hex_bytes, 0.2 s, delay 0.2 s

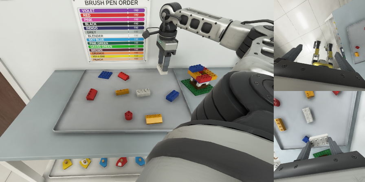R 118 306 540, -1 100 0, -17 0 99, 57. L -359 59 -6, 0 100 0, 60 0 80, 110. Base. Head -53 41. Camera 446, 0 65 76, 100 0 0

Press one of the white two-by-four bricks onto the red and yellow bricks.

5457F97D58047F6786992800800800800800800000800800800800800
